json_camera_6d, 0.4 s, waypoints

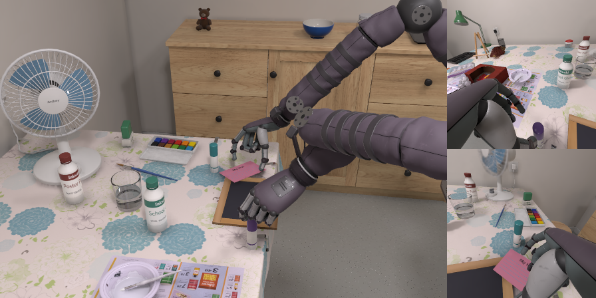R 73 37 1345, -26 96 14, -76 -29 58, 57, tips 15 -8 139, 15 92 140, 7 35 80, -9 33 70, -22 31 62. L 76 143 1031, -22 59 78, 83 -30 47, 27, tips 15 -12 140, 15 -72 141, 7 -35 80, -9 -32 70, -22 -32 62. Camera 785, -2 -86 -52
{"right": {"position": [0.073, 0.037, 1.345], "rotation": [-0.595, -0.043, -0.802, -0.762, -0.288, 0.581], "gripper": 0.057, "thumb": [0.015, -0.008, 0.139], "index": [0.015, 0.092, 0.140], "middle": [0.007, 0.035, 0.080], "ring": [-0.009, 0.033, 0.070], "little": [-0.022, 0.031, 0.062]}, "left": {"position": [0.076, 0.143, 1.031], "rotation": [-0.509, -0.750, 0.423, 0.832, -0.302, 0.466], "gripper": 0.027, "thumb": [0.015, -0.012, 0.140], "index": [0.015, -0.072, 0.141], "middle": [0.007, -0.035, 0.080], "ring": [-0.009, -0.032, 0.070], "little": [-0.022, -0.032, 0.062]}}

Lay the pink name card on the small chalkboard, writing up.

{"right": {"position": [0.076, 0.031, 1.385], "rotation": [-0.719, -0.121, -0.684, -0.613, -0.352, 0.707], "gripper": 0.056, "thumb": [0.016, -0.008, 0.139], "index": [0.015, 0.092, 0.140], "middle": [0.007, 0.035, 0.079], "ring": [-0.009, 0.033, 0.070], "little": [-0.022, 0.031, 0.062]}, "left": {"position": [0.076, 0.143, 1.031], "rotation": [-0.509, -0.750, 0.423, 0.832, -0.302, 0.465], "gripper": 0.027, "thumb": [0.015, -0.012, 0.140], "index": [0.015, -0.073, 0.141], "middle": [0.007, -0.035, 0.080], "ring": [-0.009, -0.032, 0.070], "little": [-0.022, -0.032, 0.062]}}
